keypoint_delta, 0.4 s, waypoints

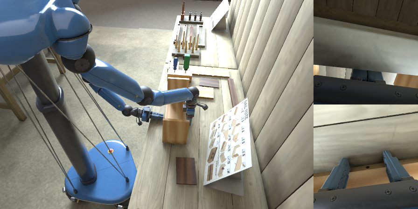R 201 978 875, 0 100 1, -11 1 -99, 70. L 23 974 894, 98 14 -10, 11 -1 99, 6. Base. Camera 993, 0 69 72, 100 1 0

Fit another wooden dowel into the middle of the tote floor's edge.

R496502500497500499496500499 L507499499500498494501498506 B500500500
